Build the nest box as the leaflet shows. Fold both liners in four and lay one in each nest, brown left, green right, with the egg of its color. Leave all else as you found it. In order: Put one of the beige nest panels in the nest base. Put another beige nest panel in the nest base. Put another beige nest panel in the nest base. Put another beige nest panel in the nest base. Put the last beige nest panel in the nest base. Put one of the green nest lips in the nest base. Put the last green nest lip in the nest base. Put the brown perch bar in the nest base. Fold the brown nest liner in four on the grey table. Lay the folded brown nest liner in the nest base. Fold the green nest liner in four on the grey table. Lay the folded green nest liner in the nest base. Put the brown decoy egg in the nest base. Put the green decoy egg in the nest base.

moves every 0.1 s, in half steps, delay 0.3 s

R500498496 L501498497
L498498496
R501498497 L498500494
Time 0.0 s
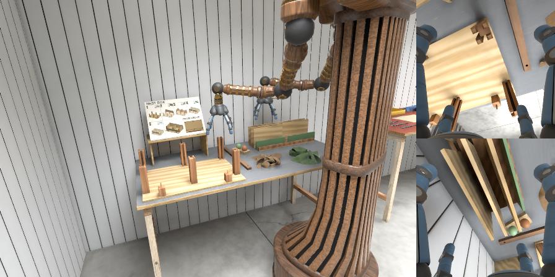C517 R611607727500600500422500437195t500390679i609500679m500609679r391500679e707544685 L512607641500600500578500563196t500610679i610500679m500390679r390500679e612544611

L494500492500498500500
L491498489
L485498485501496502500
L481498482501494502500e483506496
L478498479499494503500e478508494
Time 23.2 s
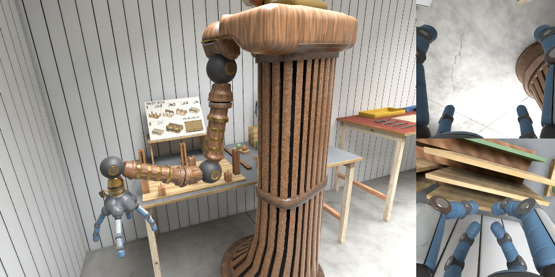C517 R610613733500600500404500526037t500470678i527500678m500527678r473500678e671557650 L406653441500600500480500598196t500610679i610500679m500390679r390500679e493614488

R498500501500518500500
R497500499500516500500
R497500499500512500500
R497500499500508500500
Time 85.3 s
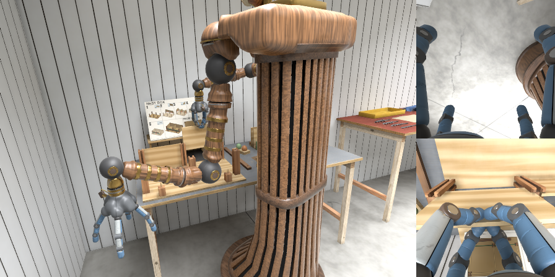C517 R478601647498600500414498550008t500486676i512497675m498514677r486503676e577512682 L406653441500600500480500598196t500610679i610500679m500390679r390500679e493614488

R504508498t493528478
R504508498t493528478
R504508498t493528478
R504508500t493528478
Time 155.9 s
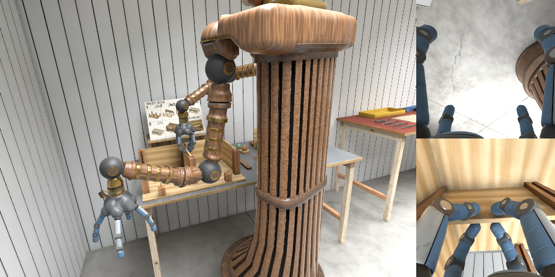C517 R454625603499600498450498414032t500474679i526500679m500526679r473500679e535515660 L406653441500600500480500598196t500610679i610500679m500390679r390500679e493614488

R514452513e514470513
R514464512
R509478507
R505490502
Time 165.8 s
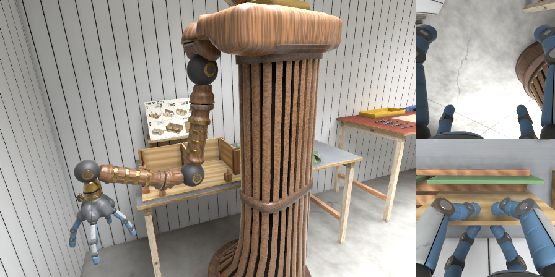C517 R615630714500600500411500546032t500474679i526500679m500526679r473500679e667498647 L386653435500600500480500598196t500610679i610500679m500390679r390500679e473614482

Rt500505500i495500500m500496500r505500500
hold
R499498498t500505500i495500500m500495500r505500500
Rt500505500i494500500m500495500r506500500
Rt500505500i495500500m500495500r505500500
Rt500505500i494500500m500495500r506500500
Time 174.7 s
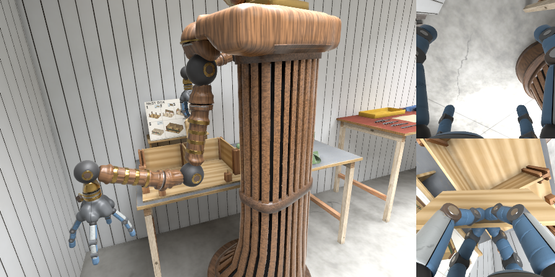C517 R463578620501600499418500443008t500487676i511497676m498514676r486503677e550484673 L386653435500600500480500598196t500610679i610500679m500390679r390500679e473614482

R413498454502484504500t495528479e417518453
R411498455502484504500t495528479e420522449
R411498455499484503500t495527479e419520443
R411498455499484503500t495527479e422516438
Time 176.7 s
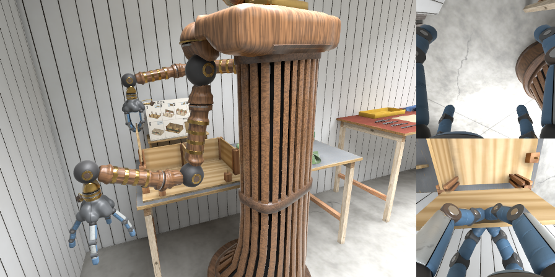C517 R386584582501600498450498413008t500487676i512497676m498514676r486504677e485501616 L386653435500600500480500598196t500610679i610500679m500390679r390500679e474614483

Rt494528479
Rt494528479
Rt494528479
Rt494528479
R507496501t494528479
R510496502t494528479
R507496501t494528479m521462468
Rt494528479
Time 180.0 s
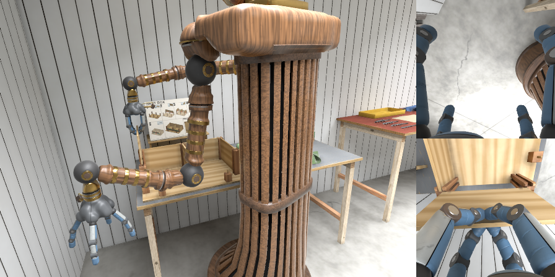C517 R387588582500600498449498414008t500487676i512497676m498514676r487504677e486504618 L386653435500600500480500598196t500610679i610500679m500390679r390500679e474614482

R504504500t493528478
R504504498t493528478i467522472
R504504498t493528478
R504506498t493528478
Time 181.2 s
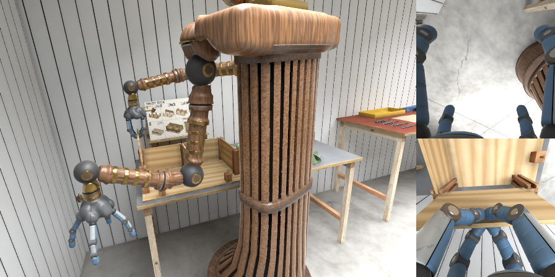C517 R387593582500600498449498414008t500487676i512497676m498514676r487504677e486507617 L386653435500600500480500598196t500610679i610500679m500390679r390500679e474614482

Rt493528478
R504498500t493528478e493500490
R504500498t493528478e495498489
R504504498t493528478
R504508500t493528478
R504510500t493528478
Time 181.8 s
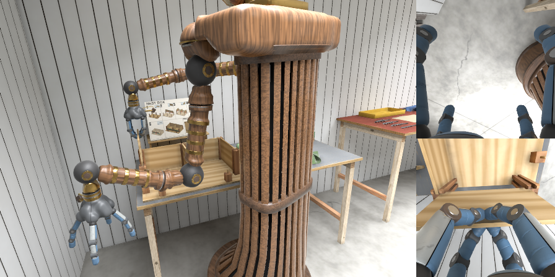C517 R387594582500600498449498414008t500487676i512497676m498514676r487504677e486507617 L386653435500600500480500598196t500610679i610500679m500390679r390500679e474615482

R503506501t493528478
R504506498t493528478
R504506498t493528478
R504508498t493528478
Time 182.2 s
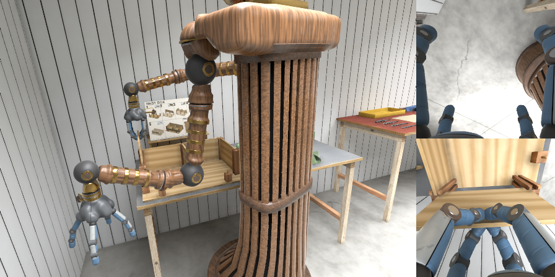C517 R387596582500600498449498414008t500487676i512497676m498514676r487504677e486508617 L386653435500600500480500598196t500610679i610500679m500390679r390500679e474614483

R504508500t493528478
R504508500t493528478
R504508500t493528478
R504508498t493528478
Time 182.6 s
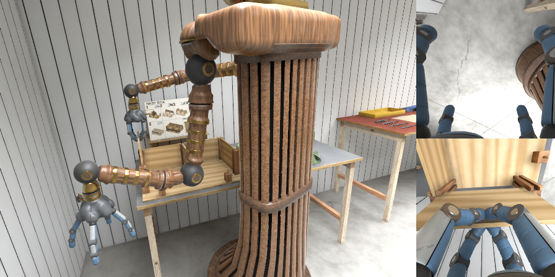C517 R387598582500600498449498414008t500487676i512497676m498514676r487504677e486509616 L386653435500600500480500598196t500610679i610500679m500390679r390500679e474614483

R504506498t493528478m520462466
R504506500t493528478
R504506500t493528478
R503508501t493528478
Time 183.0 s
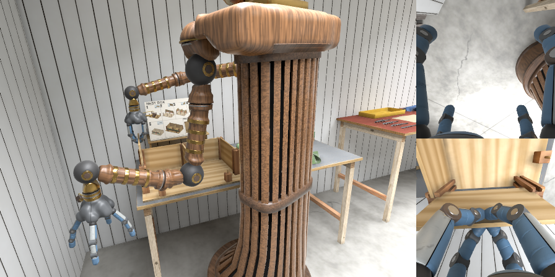C517 R387601582500600498449498414008t500487676i512497676m498514676r487504677e485511616 L386653435500600500480500598196t500610679i610500679m500390679r390500679e474614483

R502508499t493528478
R504508498t493528478
R504506498t493528478
R504508500t493528478
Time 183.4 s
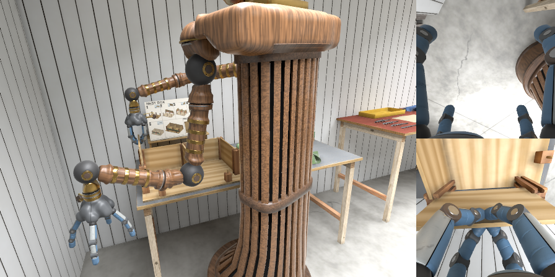C517 R387603582500600498449498414008t500487676i512497676m498514676r487504677e485512616 L386653435500600500480500598196t500610679i610500679m500390679r390500679e474614483

R504508500t493528478
R504506500t493528478
R502506499t493528478e495502487
R502508499t493528478
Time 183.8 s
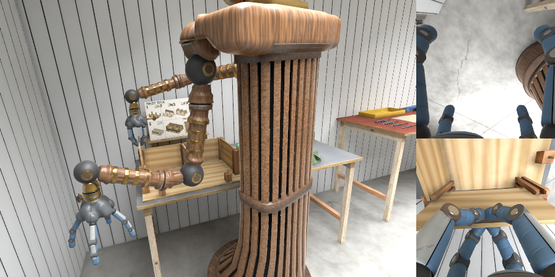C517 R387606582500600498449498414008t500487676i512497676m498514676r487504677e485514615 L386653435500600500480500598196t500610679i610500679m500390679r390500679e474614483

R504506500t493528478
R504506500t493528478
R504508500t493528478
R504508500t493528478
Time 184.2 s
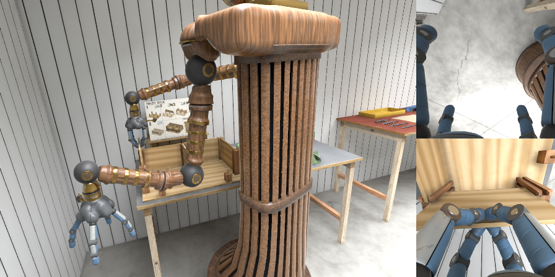C517 R387608582500600498449498414008t500487676i512497676m498514676r487504677e485515614 L386653435500600500480500598196t500610679i610500679m500390679r390500679e474614482

R504506498t493528478
R504506498t493528478
R504508498t493528478
R504508500t493528478
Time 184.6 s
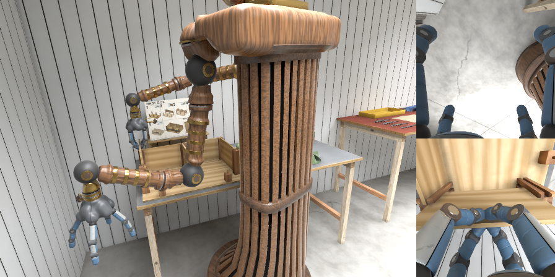C517 R387611582500600498449498414008t500487676i512497676m498514676r487504677e485516614 L386653435500600500480500598196t500610679i610500679m500390679r390500679e474614482

R504508500t493528478
R503508501t493528478
R502506499t493528478
R504506498t493528478
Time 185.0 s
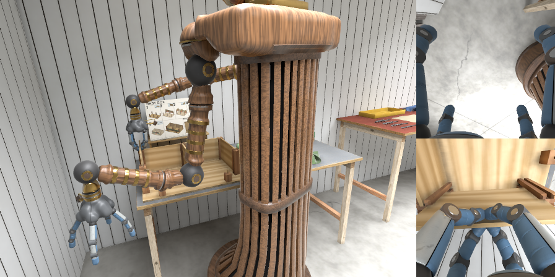C517 R387613582500600498449498414008t500487676i512497676m498514676r487504677e485518614 L386653435500600500480500598196t500610679i610500679m500390679r390500679e474614482

R504506498t493528478
R504508500t493528478
R504508500t493528478
R504508498t493528478
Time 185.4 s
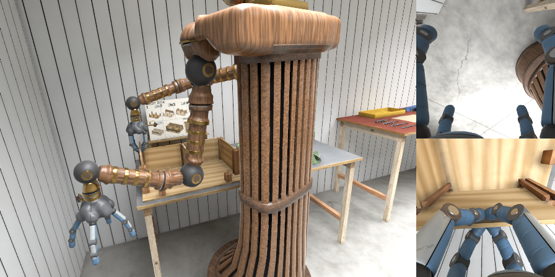C517 R387616582500600498449498414008t500487676i512497676m498514676r487504677e485519613 L386653435500600500480500598196t500610679i610500679m500390679r390500679e474614482

R504506498t493528478
R504506498t493528478
R504508500t493528478
R504508500t493528478
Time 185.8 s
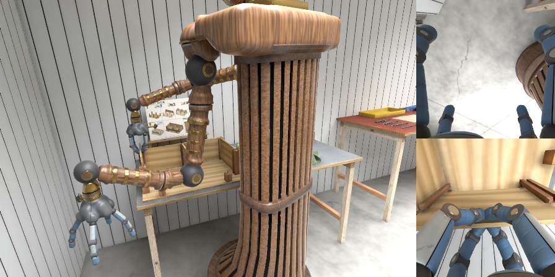C517 R387618582500600498449498414008t500487676i512497676m498514676r487504677e485521612 L386653435500600500480500598196t500610679i610500679m500390679r390500679e474614482

R503506501t493528478
R502506499t493528478
R504506498t493528478e494504485
R504508500t493528478e494504485
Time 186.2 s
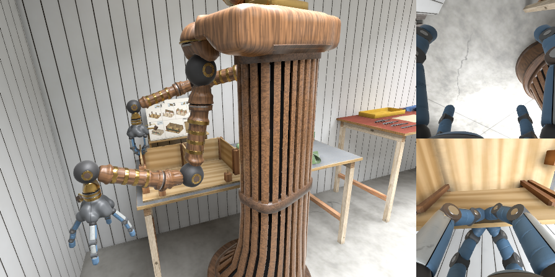C517 R387621582500600498449498414008t500487676i512497676m498514676r487504677e485522611 L386653435500600500480500598196t500610679i610500679m500390679r390500679e474614482

R504506500t493528478e495508487
R504506500t493528478e497510488
R504508500t493528478e494510485
R504508498t493528478
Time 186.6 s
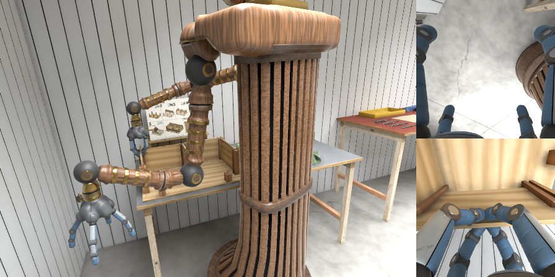C517 R387623582500600498449498414008t500487676i512497676m498514676r487504677e484523610 L386653435500600500480500598196t500610679i610500679m500390679r390500679e474614482

R504508498t493528478
R504506498t493528478
R504506498t493528478
R504506498t493528478
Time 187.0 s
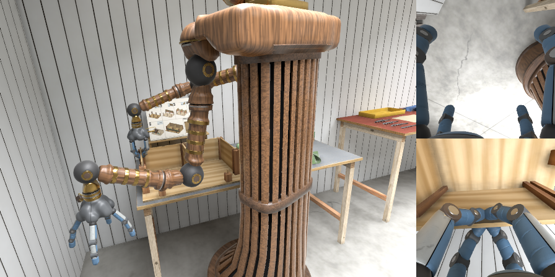C517 R387626582500600498449498414008t500487676i512497676m498514676r487504677e484525609 L386653435500600500480500598196t500610679i610500679m500390679r390500679e474614482

R504506500t493528478
R503504501t493528478
R503504501t493528478
R504504498t493528478
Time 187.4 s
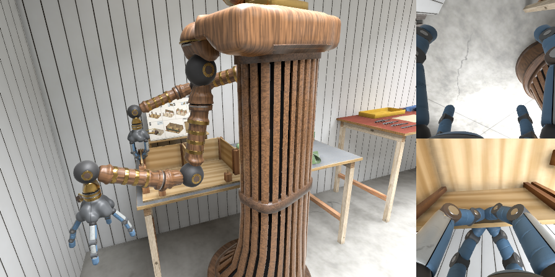C517 R387628582500600498449498414008t500487676i512497676m498514676r487504677e484526609 L386653435500600500480500598196t500610679i610500679m500390679r390500679e474614482

R506502498t493528478
R504502500t493528479
R504502500t493528479
R504504498t493528478
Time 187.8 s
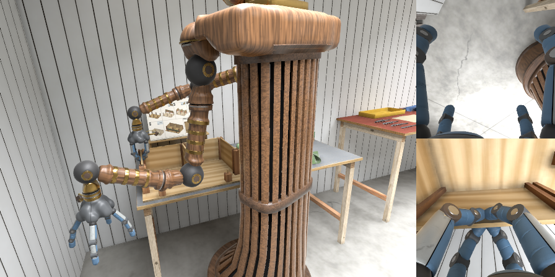C517 R387630582500600498449498414008t500487676i512497676m498514676r487504677e484527608 L386653435500600500480500598196t500610679i610500679m500390679r390500679e474614482

R504504500t493528478
R504506500t493528478
Rt493528478
R504496500t493528479
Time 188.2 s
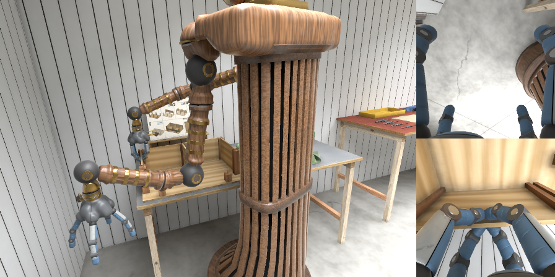C517 R387630582500600498449498414008t500487676i512497676m498514676r487504676e484528607 L386653435500600500480500598196t500610679i610500679m500390679r390500679e474614482

Rt493528479
Rt493528479
Rt493528479
Rt493528479
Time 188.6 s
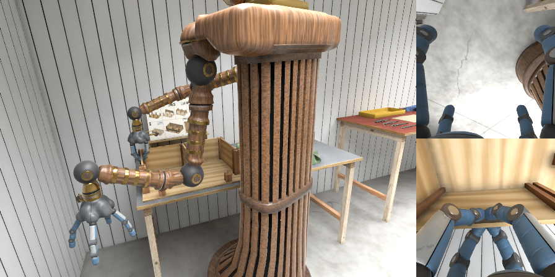C517 R387630582500600498449498414008t500487676i512497676m498514676r487504676e484528607 L386653435500600500480500598196t500610679i610500679m500390679r390500679e474614482

Rt493528479
R504498498t496522485i472516479m514467474r531483476
Rt498508496i490504495m504489494r511496494
Rt500499500i501500500m500501500r499500500
hold
Rt500499499i502501499m501501499r499499499
Rt500499499i502501499m501501499r499499499
Rt500494500i508502501m502506500r494498500
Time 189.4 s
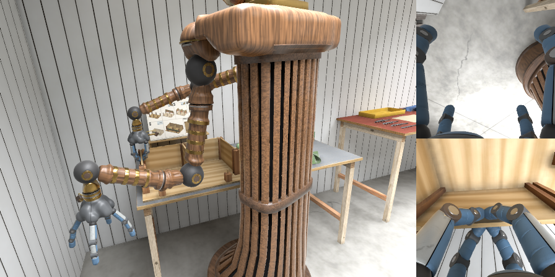C517 R387630582500600498449498414010t500485677i512496677m497515677r485504677e484528607 L386653435500600500480500598196t500610679i610500679m500390679r390500679e474614482

Rt500491501i512503502m503509501r490496501
R504498500t500490502i511504503m502509502r490496502
Rt500495502i506502502m501505502r495498502
Rt500499501
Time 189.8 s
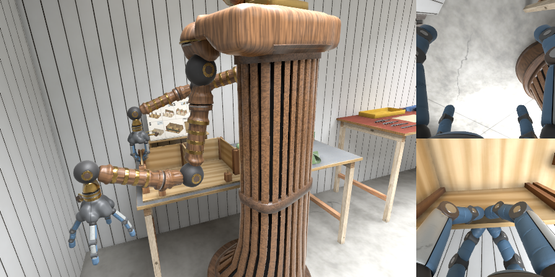C517 R387630582500600498449498414017t500482677i516496676m498518676r482504677e484528607 L386653435500600500480500598196t500610679i610500679m500390679r390500679e474614482

R504492500m500500501
R504486500
R502474499
R504464498
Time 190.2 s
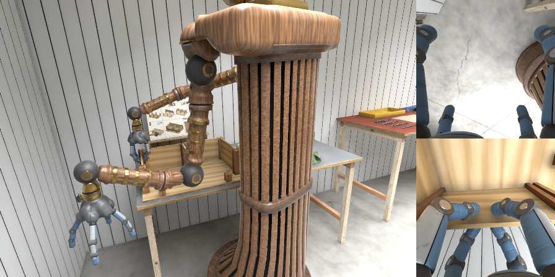C517 R387630582500600498449498414033t500473679i526500679m500527679r474501679e484528608 L386653435500600500480500598196t500610679i610500679m500390679r390500679e474614482

R510456502
R514454507
R520452511r500499500
R524452510e508470529
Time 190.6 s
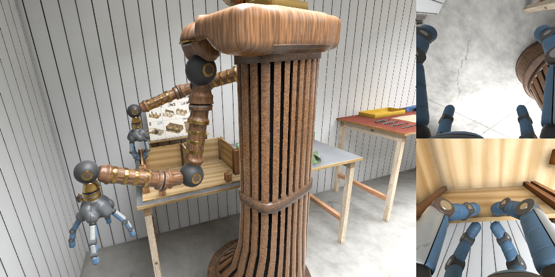C517 R387626582499600498449498414033t500474679i526500679m500526679r474501679e485526609 L386653435500600500480500598196t500610679i610500679m500390679r390500679e474614482

R519462509e503474518
R513476505
hold
hold
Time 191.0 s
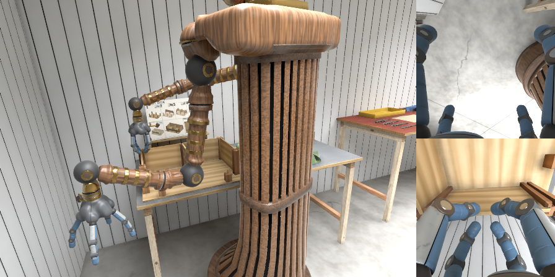C517 R390616584499600498449498414033t500474679i526500679m500526679r474500679e487519618 L386653435500600500480500598196t500610679i610500679m500390679r390500679e474614482

hold
R504498500
hold
R505498502
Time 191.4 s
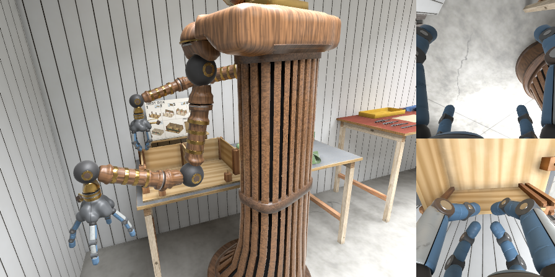C517 R391613585499600498449498414033t500474679i526500679m500526679r474500679e488517620 L386653435500600500480500598196t500610679i610500679m500390679r390500679e474614482

hold
hold
hold
R504498500
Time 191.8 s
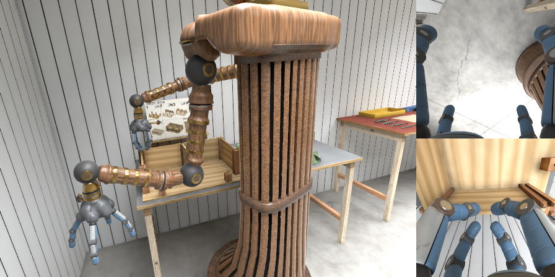C517 R391613585500600498449498414033t500474679i526500679m500526679r474500679e488517620 L386653435500600500480500598196t500610679i610500679m500390679r390500679e474614482

R510496502
R520496507500502500500
R530498514500506500500
R546498522500508500500
R562498528500510500500e536490559
R578498535499514498500e543484566
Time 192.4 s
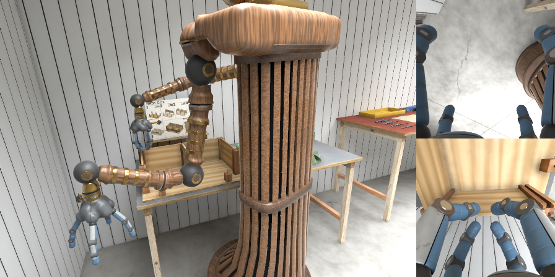C517 R393613586500600498449498414033t500474679i526500679m500526679r474500679e489517622 L386653435500600500480500598196t500610679i610500679m500390679r390500679e474614482

R586496540499516498500e555486572
R594496543499516498500e565490577
R597498546499518498500e565488572
R597498546499518498500e567490567
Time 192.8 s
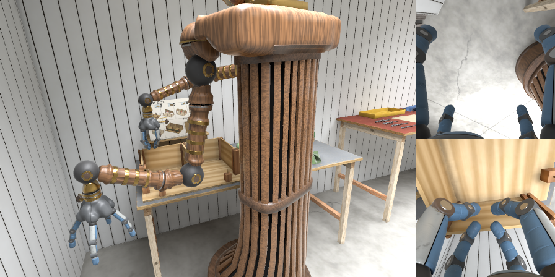C517 R405613592499600498442498419033t500474679i526500679m500526679r474500679e497514636 L386653435500600500480500598196t500610679i610500679m500390679r390500679e474614482

R597498546499518498500e573490565
R597498546499518498500e572488558
R597498546501516497500e572488552
R598496547501516497500e575488549
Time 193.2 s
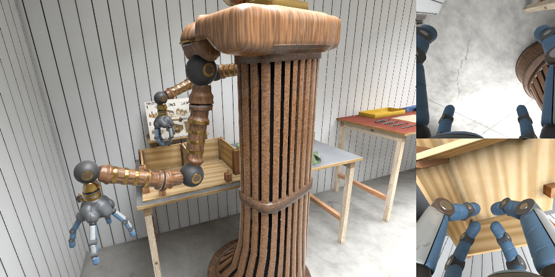C517 R426613601499600498432498427033t500474679i526500679m500526679r474500679e513511653 L386653435500600500480500598196t500610679i610500679m500390679r390500679e473614482

R597498546499518498500e580492546
R597498546499518498500e583490543 Le497500499
R597498546499518498500e584484538
R597500546499518498500e586488535
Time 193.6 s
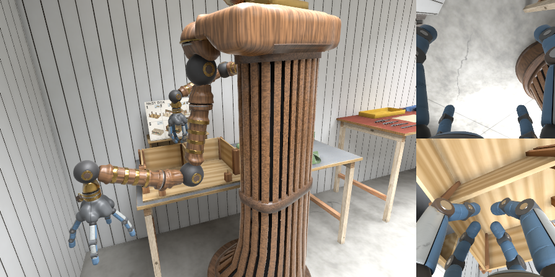C517 R447612611499600499423499437033t500474679i526500679m500526679r474500679e531507666 L386653435500600500480500598196t500610679i610500679m500390679r390500679e473614482

R596496546499518498500e594488532
R599498545501516497500e594488527
R599500545501516497500e594486521 Le498500501
R597500544499518498500e596488516
